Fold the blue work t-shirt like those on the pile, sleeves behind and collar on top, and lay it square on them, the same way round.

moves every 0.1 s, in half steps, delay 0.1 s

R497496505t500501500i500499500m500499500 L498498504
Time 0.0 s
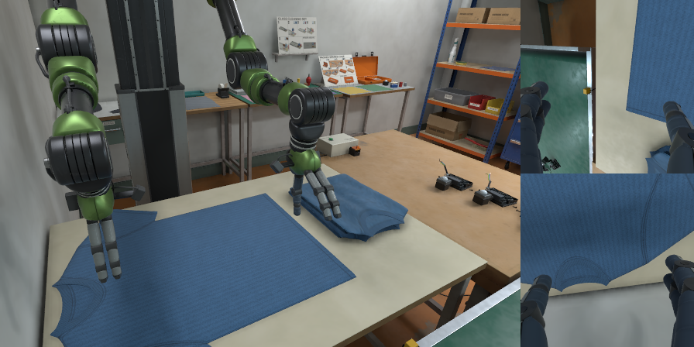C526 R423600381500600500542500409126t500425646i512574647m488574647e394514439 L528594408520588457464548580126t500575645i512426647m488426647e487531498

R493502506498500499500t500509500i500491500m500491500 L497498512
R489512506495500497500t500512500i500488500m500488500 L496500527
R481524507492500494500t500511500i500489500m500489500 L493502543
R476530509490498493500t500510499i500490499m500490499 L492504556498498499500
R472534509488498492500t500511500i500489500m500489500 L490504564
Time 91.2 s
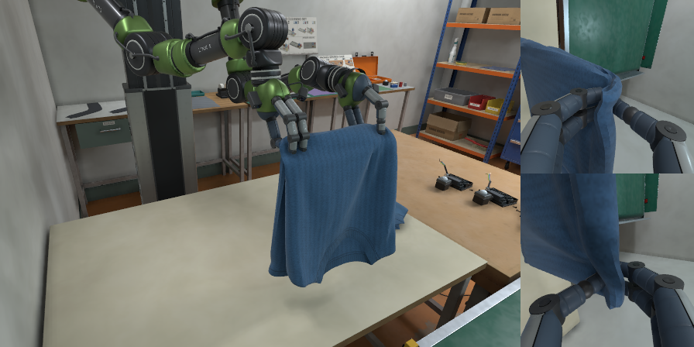C526 R513551395537564433531423443003t500492641i512512645m488512645e428518472 L561551422537564433531423444004t500511642i512489644m488490644e484551537

B499506500
R495498502
hold
hold
hold
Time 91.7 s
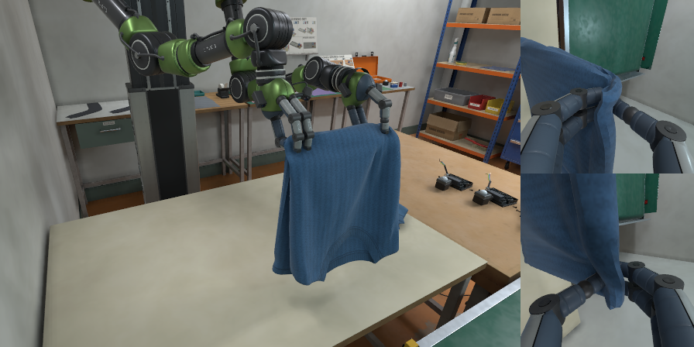C526 R515550397537564433531423443003t500492641i512512645m488512645e429518473 L563551424537564433531423444004t500511642i512489644m488490644e486551538

hold
hold
hold
hold
hold
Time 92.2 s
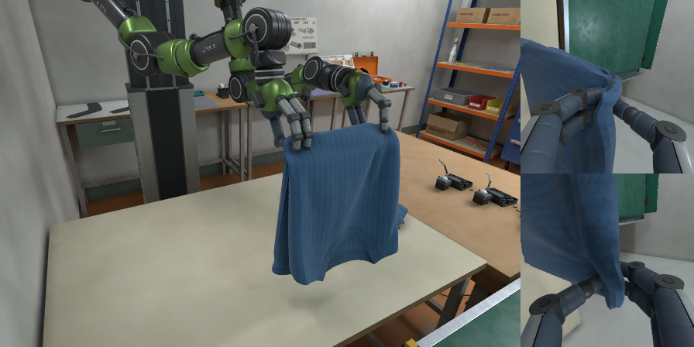C526 R515551396537564433531423443003t500492641i512512645m488512645e429518473 L563551423537564433531423444004t500511642i512489644m488490644e486551538

hold
hold
hold
hold
hold
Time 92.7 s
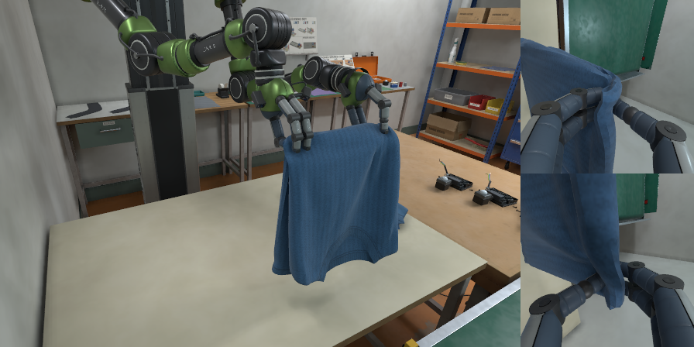C526 R515551396537564433531423443003t500492641i512512645m488512645e429518473 L563551423537564433531423444004t500511642i512489644m488490644e486551538

hold
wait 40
B492500500
B478500500
B463500500
B451500500
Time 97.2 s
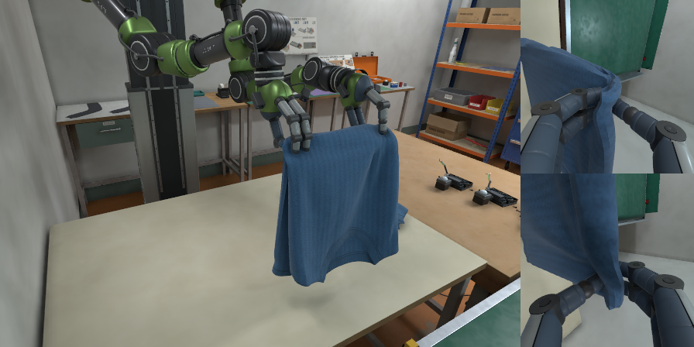C526 R513552400536565433531424443003t500492641i512512645m488512645e426519480 L561552427537565433531424443004t500511642i512489644m488490644e482551546

B444500500
B444500500
B450500500
B461500500
B476500500
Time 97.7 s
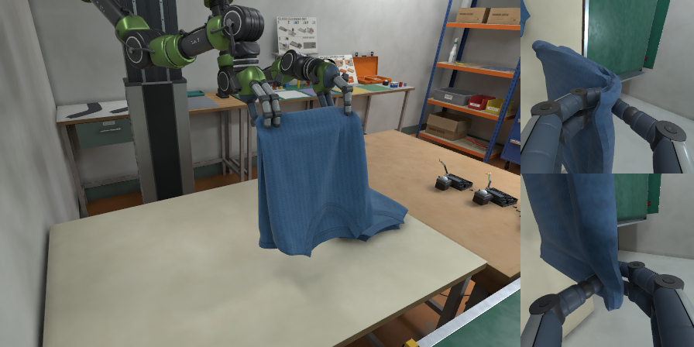C526 R501549427537564432530423444003t500492641i512512645m488512645e416518502 L549550454538564433531423444004t500511642i512489644m488490644e473551567

hold
B501502500
B502505500
B500508500
B500509500
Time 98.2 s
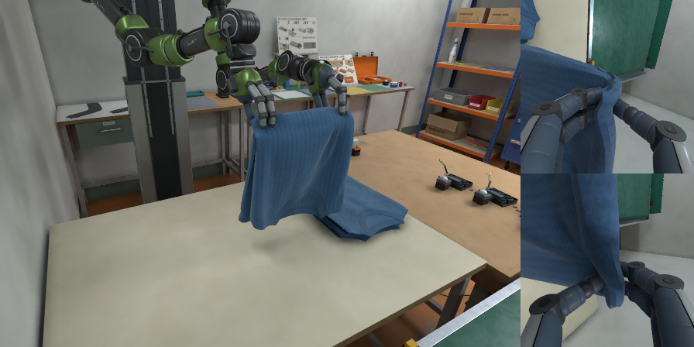C526 R500552429537565433531424443003t500492641i512512645m488512645e416518507 L549552456537565433531424443004t500511642i512489644m488490644e472551572

B499508500
B499505500
hold
hold
R494500495
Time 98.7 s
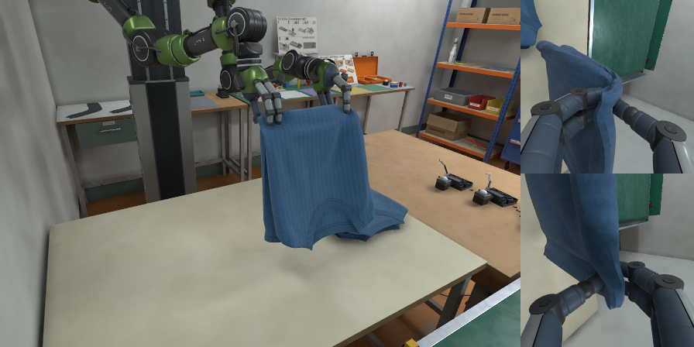C526 R503550433537564433531423444003t500492641i512512645m488512645e418518509 L551551460537564433531423444004t500511642i512489644m488490644e474551574

L496498500
hold
hold
L499496506
hold
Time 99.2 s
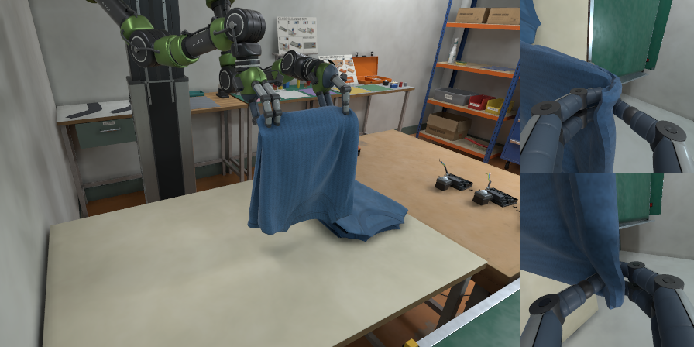C526 R503550433537564433531423443003t500492641i512512645m488512645e417518509 L551551459537564433531423444004t500511642i512489644m488490644e474551574

hold
hold
hold
hold
hold
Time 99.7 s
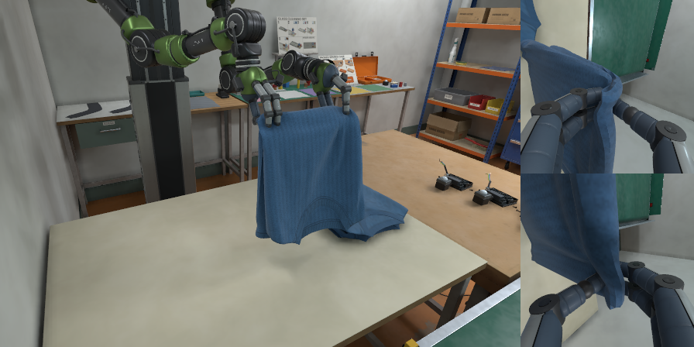C526 R503550432537564433531423443003t500492641i512512645m488512645e417518509 L551551459537564433531423444004t500511642i512489644m488490644e474551574

hold
hold
hold
hold
hold
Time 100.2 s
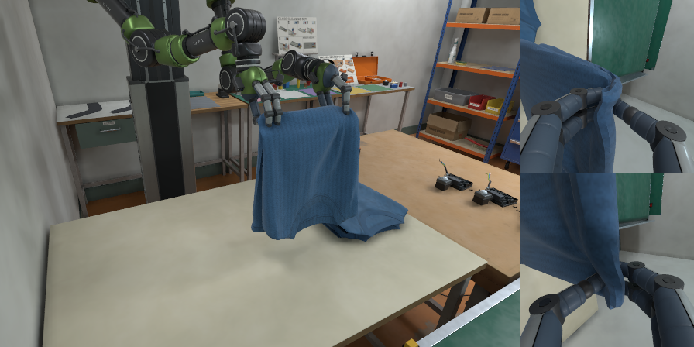C526 R503550432537564433531423443003t500492641i512512645m488512645e417518509 L551551459537564433531423444004t500511642i512489644m488490644e474551574

hold
hold
hold
hold
hold
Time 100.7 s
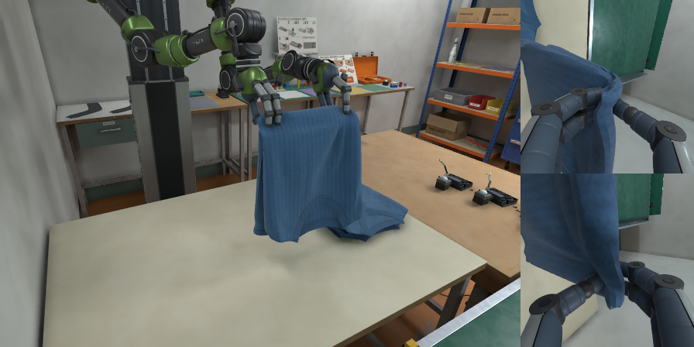C526 R503550432537564433531423443003t500492641i512512645m488512645e417518509 L551551459537564433531423444004t500511642i512489644m488490644e474551574

hold
hold
hold
hold
hold
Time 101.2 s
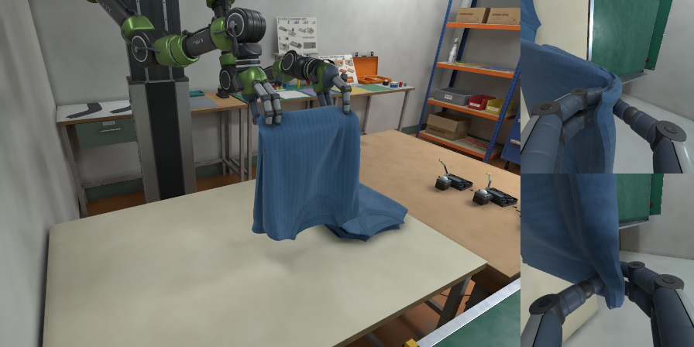C526 R503550432537564433531423443003t500492641i512512645m488512645e417518509 L551551459537564433531423444004t500511642i512489644m488490644e474551574

hold
hold
hold
hold
hold
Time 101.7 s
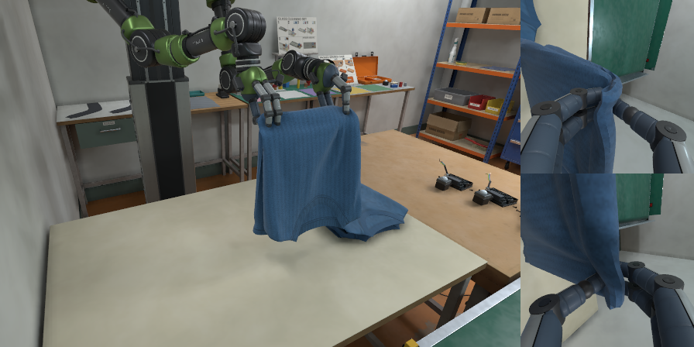C526 R503550432537564433531423443003t500492641i512512645m488512645e417518509 L551551459537564433531423444004t500511642i512489644m488490644e474551574

hold
hold
hold
B503499506
B510496518
B518492533
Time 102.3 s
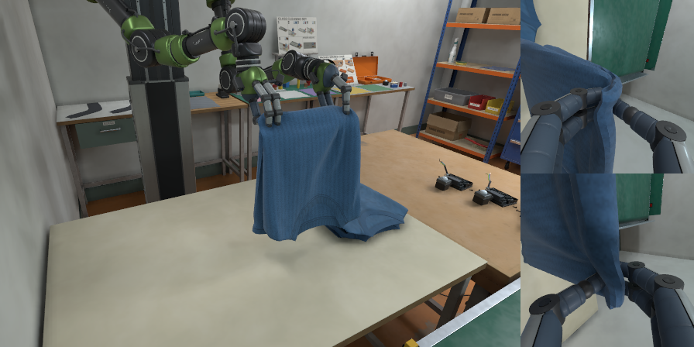C526 R505550433538564433531423444003t500492641i512512645m488512645e419518507 L552551461538564433532423444004t500511642i512489644m488490644e474551573

B525490546
B531488557
B535486565
B538485571
B540485575
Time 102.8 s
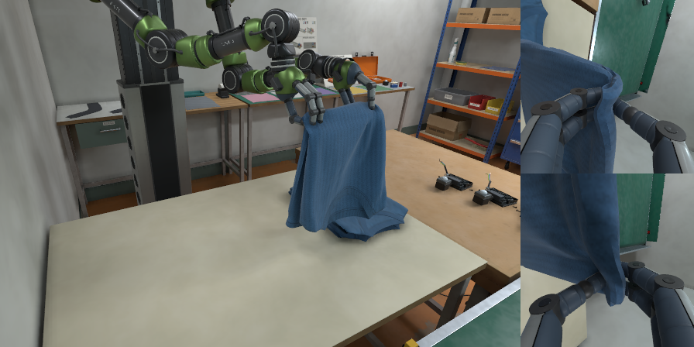C526 R536551440550564442542424451003t500492641i512512645m488512645e439518496 L577551476550564442542423451004t500511642i512489644m488490644e479551572

B541486575
B539486572
B536487567
B532488559
B526490548
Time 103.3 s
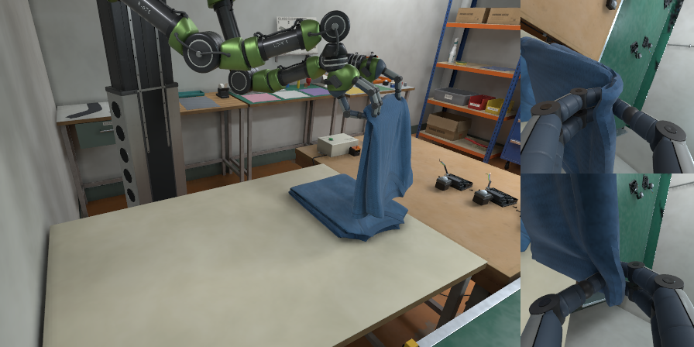C526 R571551458562564456552424463002t500492641i512512645m488511645e461518490 L603551504563564456553423463004t500510642i512489644m488490644e483551573

B519492536
B511495523
hold
hold
hold
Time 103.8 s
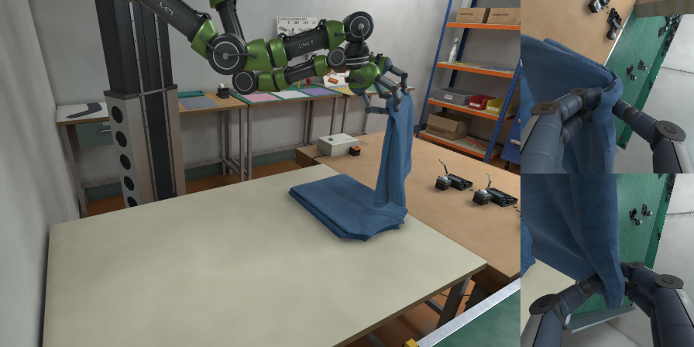C526 R587551470567564463556423469002t500492641i512511645m488511645e473519488 L612551519568564464557423470004t500510642i512489644m488490644e485551573

hold
hold
hold
hold
hold
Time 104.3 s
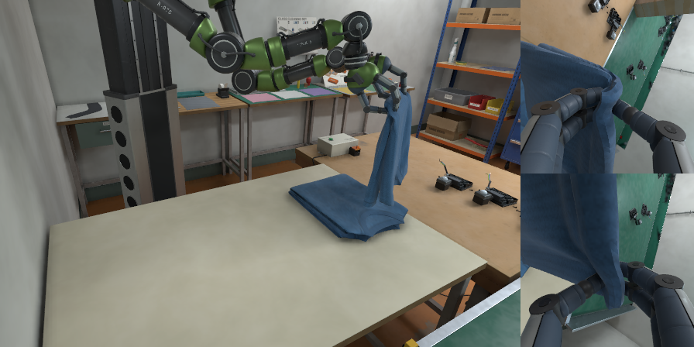C526 R586550470567564463556423469002t500492641i512511645m488511645e473518488 L612551519568564464557423470004t500510642i512489644m488490644e485551573

hold
hold
hold
hold
hold
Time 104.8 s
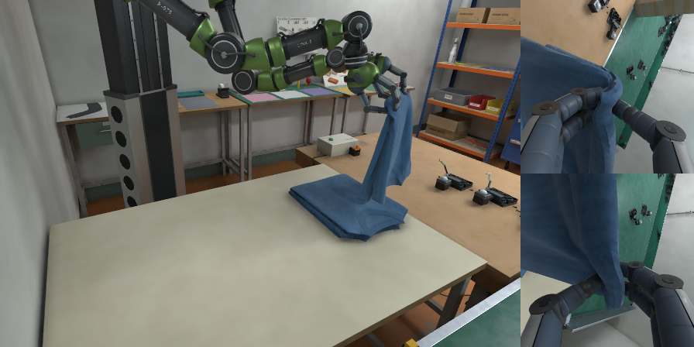C526 R586550470567564463556423469002t500492641i512511645m488511645e473518488 L612551519568564464556423470004t500510642i512489644m488490644e485551573

hold
hold
hold
hold
hold
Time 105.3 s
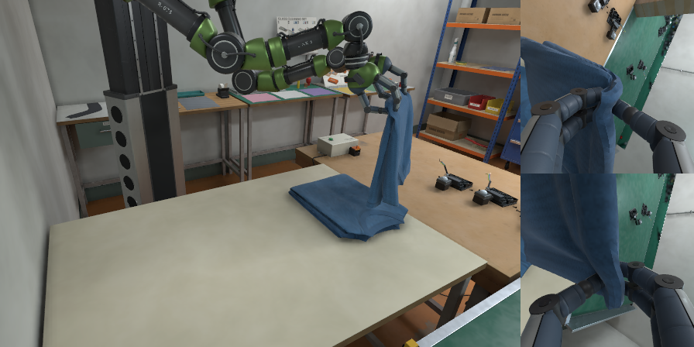C526 R586550470567564463556423469002t500492641i512511645m488511645e473518488 L612551519568564464557423470004t500510642i512489644m488490644e485551573

R496498500
hold
hold
hold
hold
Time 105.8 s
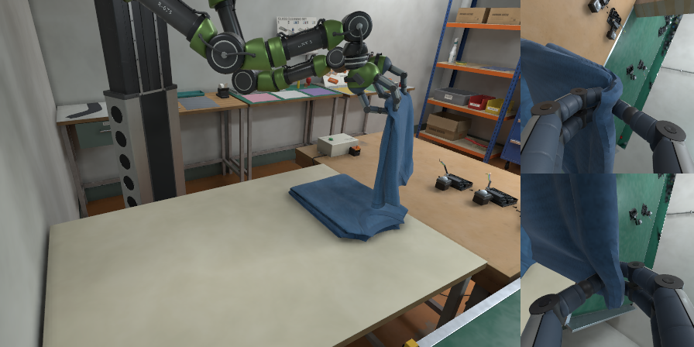C526 R586550470567564463556423469002t500492641i512511645m488511645e473518488 L612551519568564464557423470004t500510642i512489644m488490644e485551573

hold
hold
hold
hold
hold
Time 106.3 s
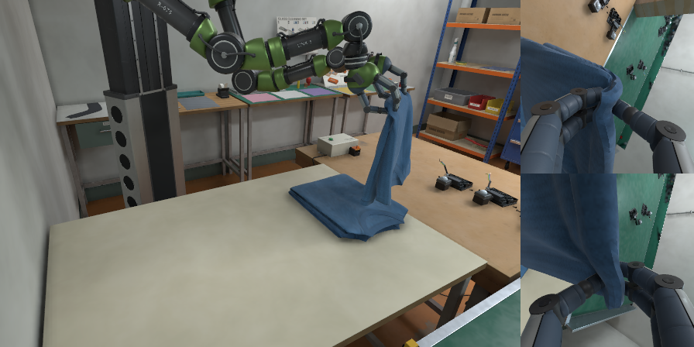C526 R586550470567564463556423469002t500492641i512511645m488511645e473518488 L612551519568564464557423470004t500510642i512489644m488490644e485551573

hold
hold
hold
hold
hold
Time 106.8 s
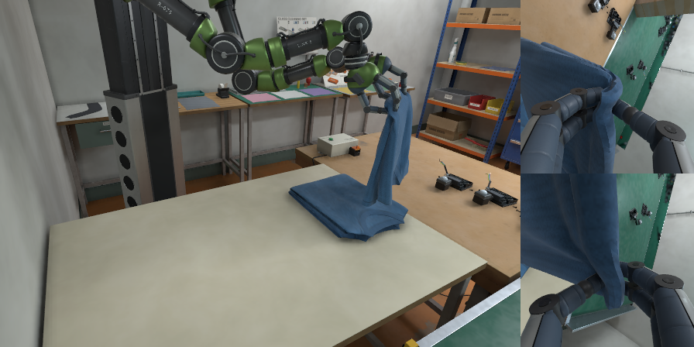C526 R586550470567564463556423469002t500492641i512511645m488511645e473518488 L612551519568564464557423470004t500510642i512489644m488490644e485551573

hold
hold
hold
hold
hold
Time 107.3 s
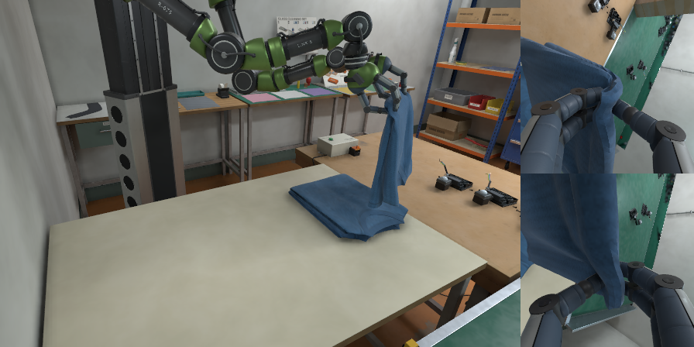C526 R586550470567564463556423469002t500492641i512511645m488511645e473518488 L612551519568564464557423470004t500510642i512489644m488490644e485551573

hold
hold
hold
hold
hold
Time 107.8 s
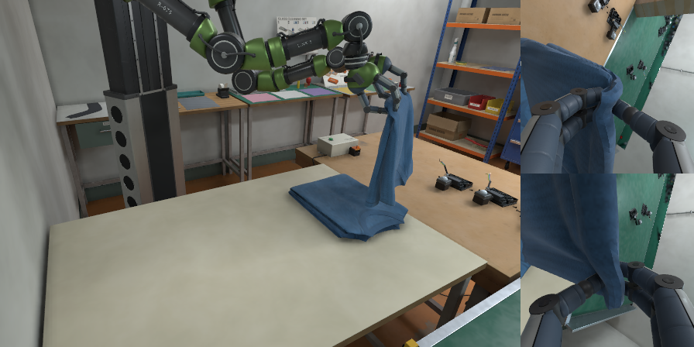C526 R586550470567564463556423469002t500492641i512511645m488511645e473518488 L612551519568564464557423470004t500510642i512489644m488490644e485551573

hold
hold
hold
hold
hold
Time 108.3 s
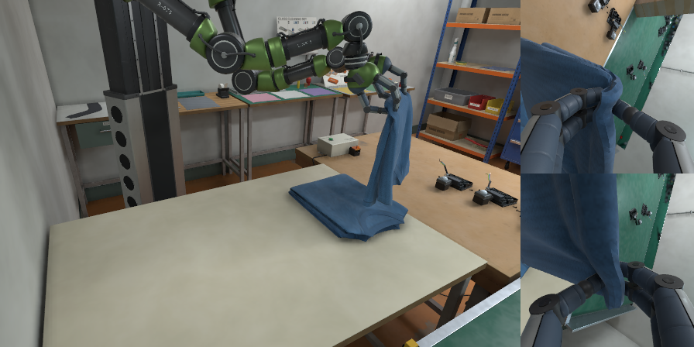C526 R586550470567564463556423469002t500492641i512511645m488511645e473518488 L612551519568564464557423470004t500510642i512489644m488490644e485551573

hold
hold
hold
hold
hold
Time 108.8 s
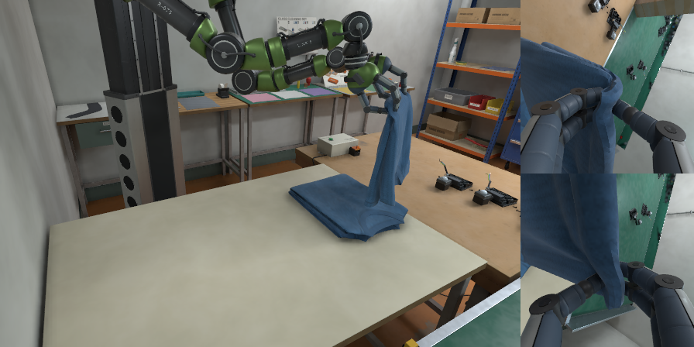C526 R586550470567564463556423469002t500492641i512511645m488511645e473518488 L612551519568564464557423470004t500510642i512489644m488490644e485551573

hold
hold
hold
hold
hold
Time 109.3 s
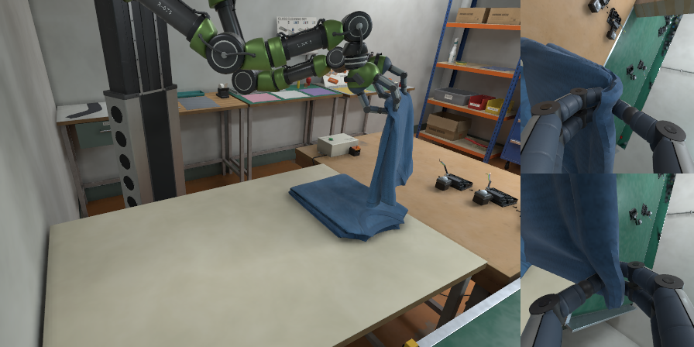C526 R586550470567564463556423469002t500492641i512511645m488511645e473518488 L612551519568564464557423470004t500510642i512489644m488490644e485551573

hold
hold
hold
hold
hold
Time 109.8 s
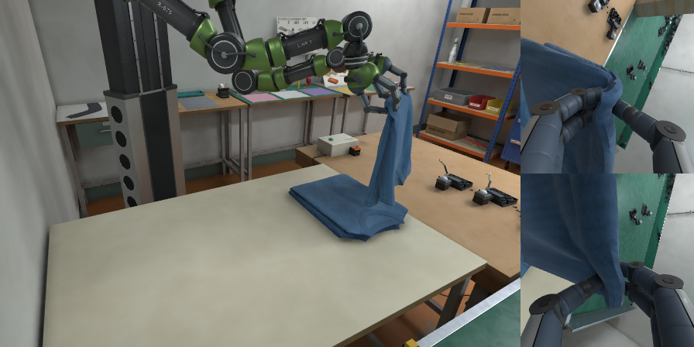C526 R586550470567564463556423469002t500492641i512511645m488511645e473518488 L612551519568564464557423470004t500510642i512489644m488490644e485551573

hold
hold
hold
hold
hold
hold
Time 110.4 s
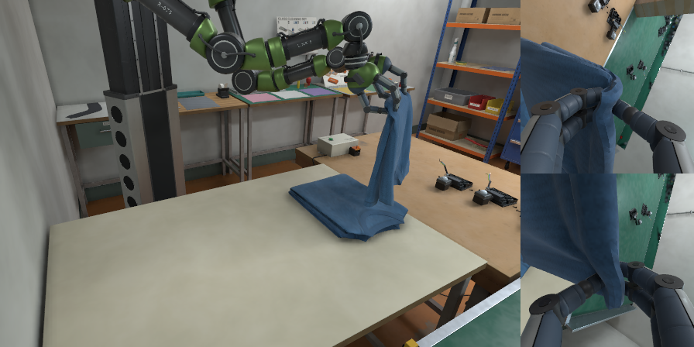C526 R586550470567564463556423469002t500492641i512511645m488511645e473518488 L612551519568564464557423470004t500510642i512489644m488490644e485551573

hold
hold
hold
hold
hold
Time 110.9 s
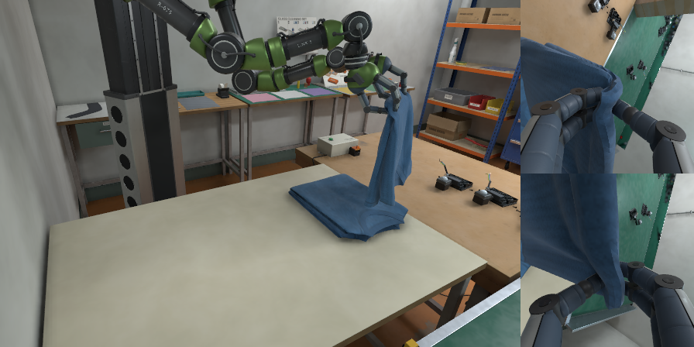C526 R586550470567564463556423469002t500492641i512511645m488511645e473518488 L612551519568564464557423470004t500510642i512489644m488490644e485551573

hold
hold
hold
hold
hold
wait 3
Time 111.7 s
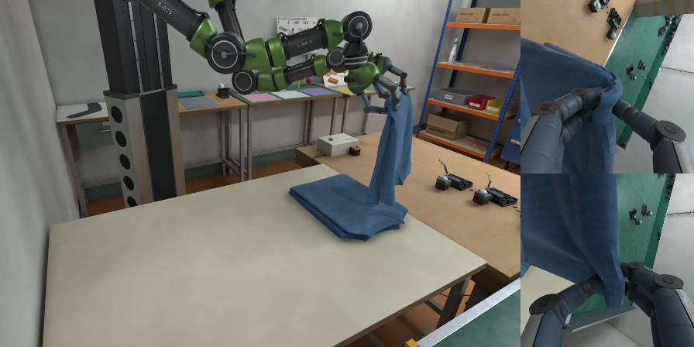C526 R586550470567564463556423469002t500492641i512511645m488511645e473518488 L612551519568564464557423470004t500510642i512489644m488490644e485551573

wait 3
R495498497 L496496498
R495500496 L497494496
R494500493 L500494491500502500500
R493500490500502500500 L502496486500504500500
R491498487500506500500 L503496479500506500500
R490498484500508500500 L505498476500508500500
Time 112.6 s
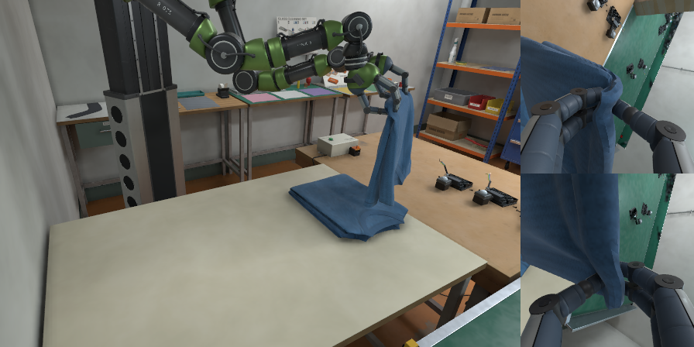C526 R585551469567564463556423468002t500492641i512511645m488511645e473519488 L612551517567564463556423468004t500510642i512489644m488490644e486550573

R490496480500510500500 L506496472500510500500
R490496478500512500500 L509496467500512500500
R489496475500512500500 L511496463500514500500
R488498474500514500500 L513496458500514500500
R487498472500516500500 L513496453498516499500
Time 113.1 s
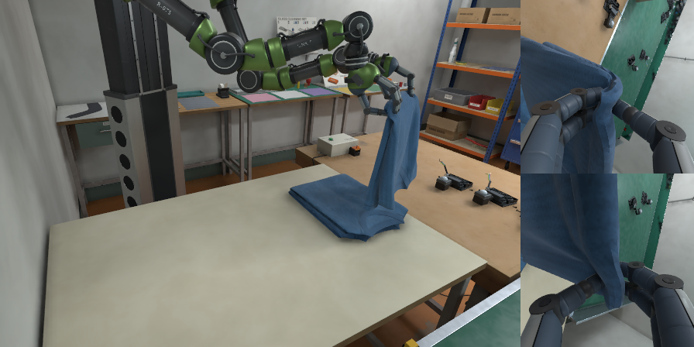C526 R584551464563564457553424464002t500492641i512512645m488511645e473519486 L615551510563565457553424464004t500510642i512489644m488490644e491548570

R486496469500518500500 L513496449498516499500
R487496467500518500500 L514496447500518500500
R487496465500518500500 L515496445500518500500
R487496465500518500500 L515494443500520500500
R487496465500520500500 L514494441500520500500
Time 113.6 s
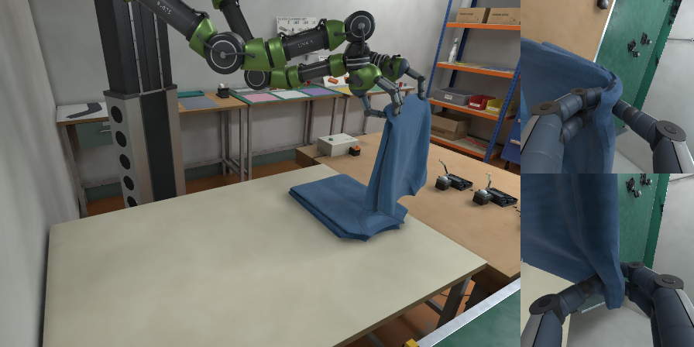C526 R582550458558565450549424458002t500492641i512512645m488512645e473518485 L618551500558565450549424458004t500510642i512489644m488490644e497545567

R487496465500520500500 L514496441500520500500
R487496465498520499500 L515496439500520500500
R489496466498520499500 L514494441498520499500
R488498468500520500500 L513494440498520499500
R488498468500520500500 L512496442498518499500
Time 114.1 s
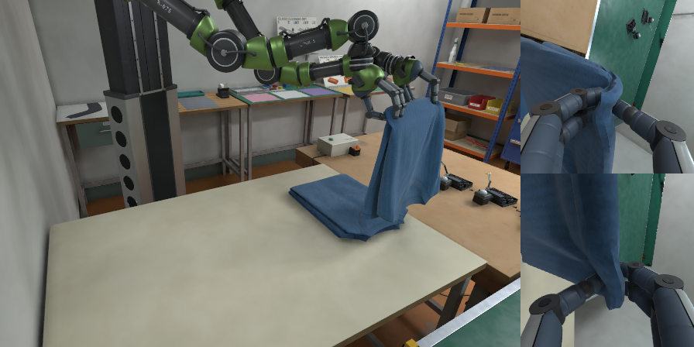C526 R580550450549564441542423451002t500492641i512512645m488512645e474516483 L622550486549564442542424451004t500510642i512489644m488490644e508538562

R489498471500518500500 L511496443500518500500
R490496473500516500500 L510496445500518500500
R492496474501516498500 L508494449500516500500
R491496476501516498500 L507494452500514500500
R492496479500514500500 L506494459500514500500
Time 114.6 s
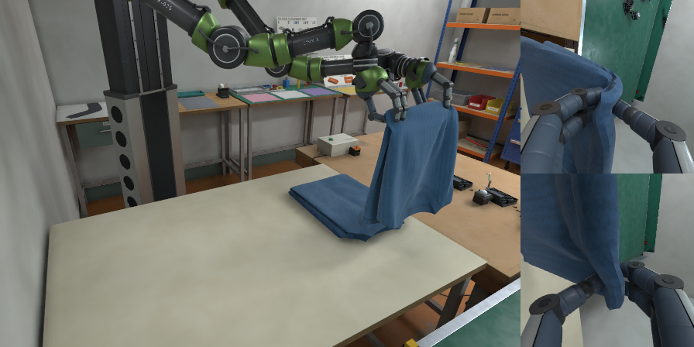C526 R579550445542564436535424446002t500492641i512511645m488512645e476514481 L625550474542564436536424446004t500510642i512489644m488490644e516530556

R491496481500512500500 L504496462501512498500
R492496483500510500500 L503496466500512500500
R493496486500508500500 L502496472500508500500
R494496489500508500500 L499494478500506500500
R495496491 L499496484500506500500
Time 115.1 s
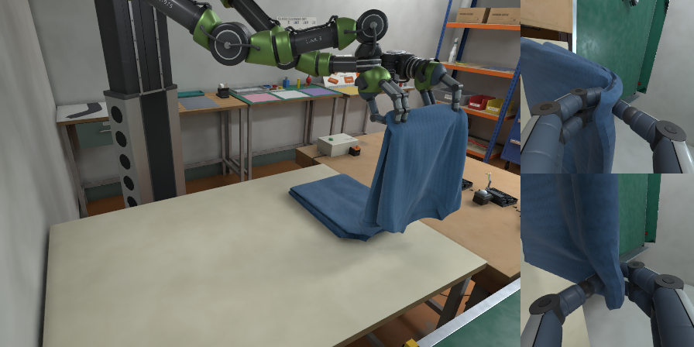C526 R578550441537565433531424444002t500492641i512511645m488512645e477511480 L626550467537565433532424444004t500510642i512489644m488490644e521524553

R494498495
L495496496
hold
hold
hold
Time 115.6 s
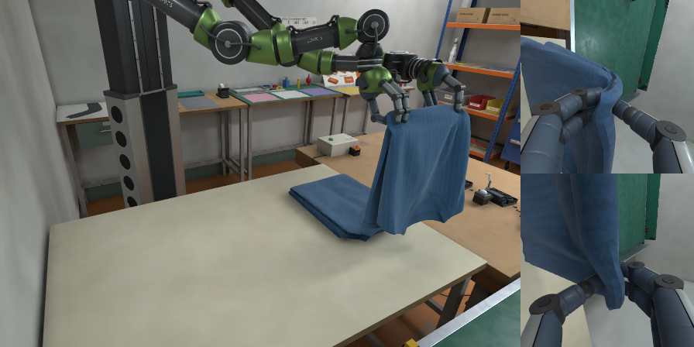C526 R578550441536565433531424443002t500492641i512511645m488512645e477511480 L626550466536565432531424443004t500510642i512489644m488490644e523522552

hold
L495494502
hold
hold
hold
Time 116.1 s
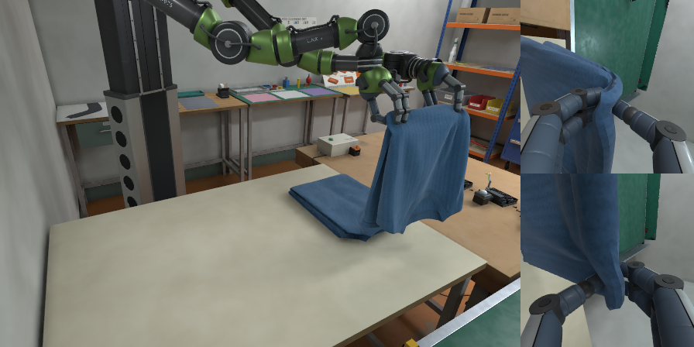C526 R578550441536565433531424443002t500492641i512511645m488512645e477511480 L626550466536565433531424443004t500510642i512489644m488490644e523522552

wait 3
R496500500
R496508500e504504497 L494506499e504504497
R496524500e504520497 L494522499e504520497
R496542500e504536497 L494540499e504536497
R496552500e504546497 L496550500e505544498
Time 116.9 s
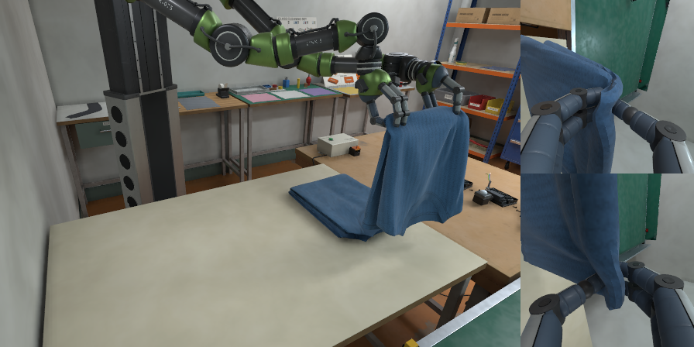C526 R578553441536565433531424443002t500492641i512511645m488512645e477513480 L626552466536565433531424443004t500510642i512489644m488490644e522524552

R496550500e504548497 L496550500e505548498
R496538500e504538497 L496536500e505538498
L496518500
hold
hold
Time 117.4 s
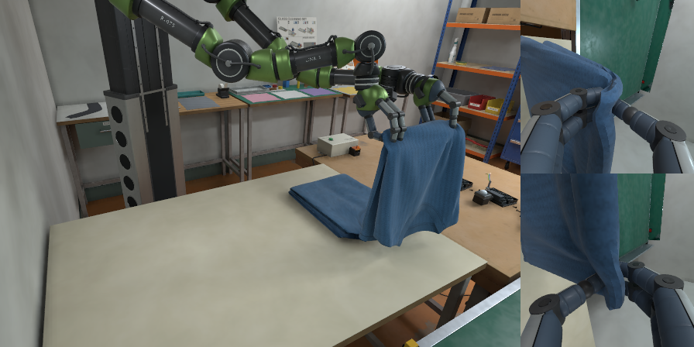C526 R578561441536565433531424443002t500492641i512511645m488512645e477522480 L627561466536565433531424443004t500510642i512489644m488490644e522533552

hold
hold
hold
hold
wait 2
R490504507 L489502508
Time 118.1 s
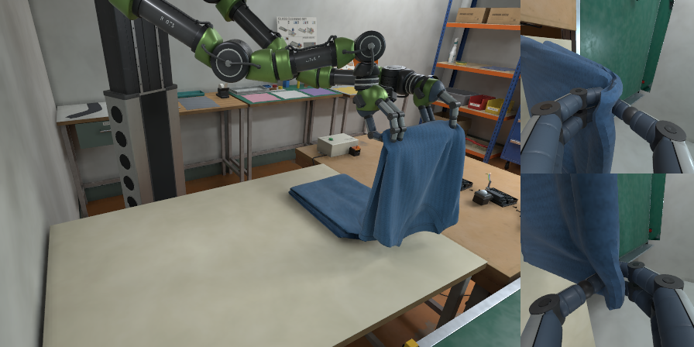C526 R578561441536565433531424443002t500492641i512511645m488512645e477522480 L626561466536565432531424443004t500510642i512489644m488490644e523533552

R485512513 L483508517
R481518522 L480516524
R478520527502502501500 L478520527502500501500
R477522531 L475524530
R474526532 L474526532
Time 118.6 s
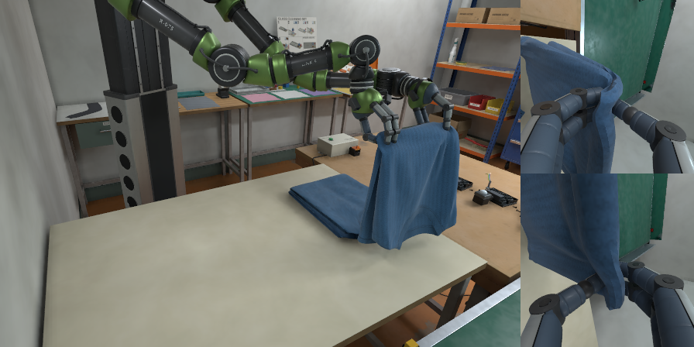C526 R576564444535565433531424443002t500492641i512511645m488512645e475526481 L624564470536565433531424443004t500510642i512489644m488490644e520537554

R473530534503500499500 L472530536502500501500
R472534536 L473532538
R473536538502500501500 L473534540502500501500
R472538542502500501500 L472536542
R473540545504500502500 L472538542504500502500
